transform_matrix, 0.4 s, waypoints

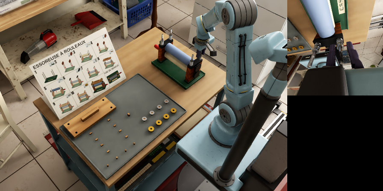R 399 -178 176, 0 0 -100, -3 -100 0, 27. Base. Camera -168 756 1168, 45 -43 -78, -69 -72 0
matrix: 1.000 -0.030 0.004 0.399 -0.030 -1.000 0.000 -0.178 0.004 -0.001 -1.000 0.176; gripper: 0.027
base: 0.000 0.000 0.000

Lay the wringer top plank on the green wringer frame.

matrix: 0.996 -0.090 0.004 0.406 -0.090 -0.996 0.014 -0.155 0.002 -0.015 -1.000 0.248
